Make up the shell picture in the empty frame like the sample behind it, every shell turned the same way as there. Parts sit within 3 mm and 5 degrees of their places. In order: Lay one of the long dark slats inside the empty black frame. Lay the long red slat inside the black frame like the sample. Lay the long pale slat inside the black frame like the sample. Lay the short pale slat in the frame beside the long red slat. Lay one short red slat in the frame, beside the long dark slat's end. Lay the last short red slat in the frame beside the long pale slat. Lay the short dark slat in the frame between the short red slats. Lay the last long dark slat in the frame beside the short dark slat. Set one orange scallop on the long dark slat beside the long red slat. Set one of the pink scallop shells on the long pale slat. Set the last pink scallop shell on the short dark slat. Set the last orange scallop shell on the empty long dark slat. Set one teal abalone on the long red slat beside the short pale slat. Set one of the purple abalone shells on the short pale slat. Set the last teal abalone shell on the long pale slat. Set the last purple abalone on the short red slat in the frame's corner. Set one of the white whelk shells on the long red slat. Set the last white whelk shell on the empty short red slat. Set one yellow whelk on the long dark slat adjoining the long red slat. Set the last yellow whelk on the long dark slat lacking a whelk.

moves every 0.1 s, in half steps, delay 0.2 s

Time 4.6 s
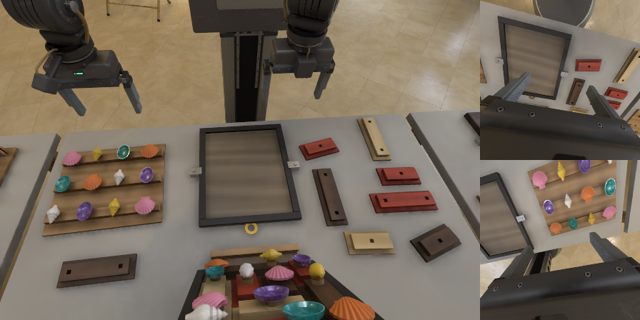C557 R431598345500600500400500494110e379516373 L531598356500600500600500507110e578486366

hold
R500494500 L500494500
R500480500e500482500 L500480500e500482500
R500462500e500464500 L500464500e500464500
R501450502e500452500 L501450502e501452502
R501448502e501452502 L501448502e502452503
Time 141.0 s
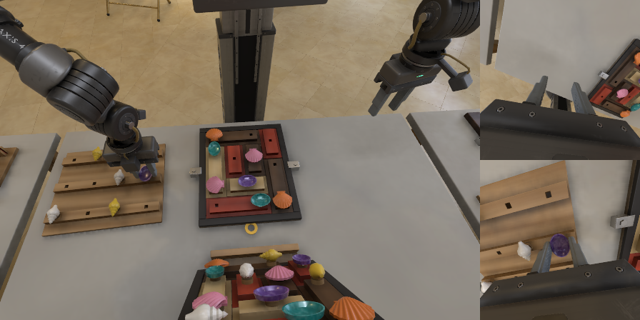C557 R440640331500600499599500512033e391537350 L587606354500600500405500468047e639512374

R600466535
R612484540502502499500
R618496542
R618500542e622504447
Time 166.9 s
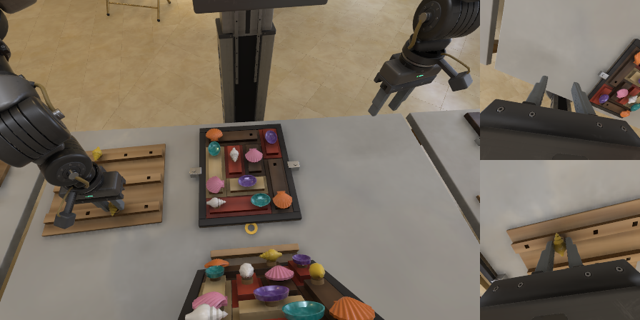C557 R424643308500600500401500487023e391545351 L587606354500600500405500468047e640513374

R580446524502434499500e524464477
R605466531501416502500e543470467
R611484534501408502500
R611498534500406500500
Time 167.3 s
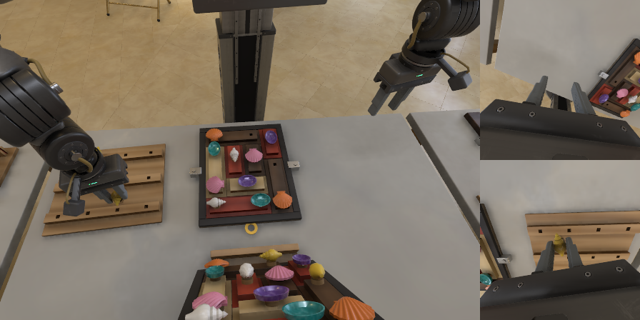C557 R435631311500600500411500454023e395538347 L587605354500600500405500468047e640513374

R605500532502406499500
R601500533502406499500
R598500532500406500500e573492463
R597500530500406500500e580492466
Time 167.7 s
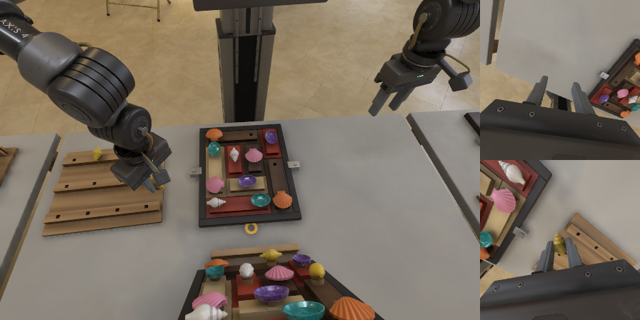C557 R458630318500600500460500408023e409538339 L587606354500600500405500468047e640512374

R600498531500406500500e582490470
R600498531502406499500
R598502532500406500500
R602498530499404498500
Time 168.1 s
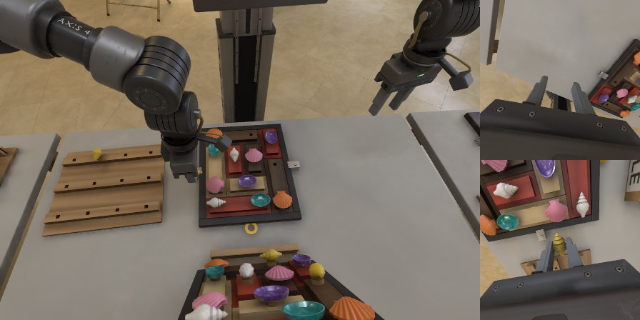C557 R476630324500600500519500402023e422536334 L587605354500600500405500468047e640512374

R603500532500406500500
R606500534500406500500e610494491
R614500535500406500500e618488498 Le500500500
R614506535500412500500e619494507 Le500500500
